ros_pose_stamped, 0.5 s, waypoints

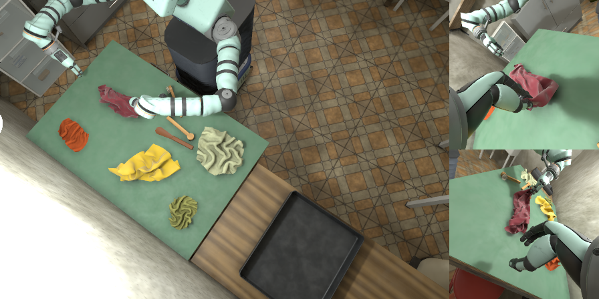R 637 -244 92, 0 0 -100, 18 98 0, 40, tips 13 13 105, 18 66 105, 3 66 105. L 617 95 77, 1 -2 -100, -4 100 -2, 0, tips 10 -32 105, 18 -40 105, 4 -42 105. Base. Camera 797 667 1245, -20 -15 -97, -57 82 -1
right_pose: {position: {x: 0.6368, y: -0.2442, z: 0.0925}, orientation: {x: 0.090, y: 0.996, z: 0.000, w: 0.000}}
right_gripper: {position: 0.0403}
right_thumb: {thumb_x: 0.0127, thumb_y: 0.0126, thumb_z: 0.1045}
right_index: {index_x: 0.0177, index_y: 0.0655, index_z: 0.1054}
right_middle: {middle_x: 0.0033, middle_y: 0.0656, middle_z: 0.1054}
left_pose: {position: {x: 0.6165, y: 0.0950, z: 0.0766}, orientation: {x: -0.020, y: 1.000, z: -0.010, w: 0.005}}
left_gripper: {position: 0.0000}
left_thumb: {thumb_x: 0.0102, thumb_y: -0.0324, thumb_z: 0.1047}
left_index: {index_x: 0.0177, index_y: -0.0398, index_z: 0.1047}
left_middle: {middle_x: 0.0041, middle_y: -0.0423, middle_z: 0.1053}
base: {forward: 0.0000, left: 0.0000, turn_left: 0.000}

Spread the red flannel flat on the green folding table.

right_pose: {position: {x: 0.6368, y: -0.2444, z: 0.0924}, orientation: {x: 0.090, y: 0.996, z: -0.001, w: 0.000}}
right_thumb: {thumb_x: 0.0126, thumb_y: 0.0127, thumb_z: 0.1045}
right_index: {index_x: 0.0182, index_y: 0.0657, index_z: 0.1051}
right_middle: {middle_x: 0.0032, middle_y: 0.0664, middle_z: 0.1050}
left_pose: {position: {x: 0.6171, y: 0.1021, z: 0.0673}, orientation: {x: -0.022, y: 1.000, z: 0.000, w: 0.001}}
left_thumb: {thumb_x: 0.0171, thumb_y: -0.0672, thumb_z: 0.0852}
left_index: {index_x: 0.0150, index_y: -0.0182, index_z: 0.0922}
left_middle: {middle_x: 0.0042, middle_y: -0.0299, middle_z: 0.0981}
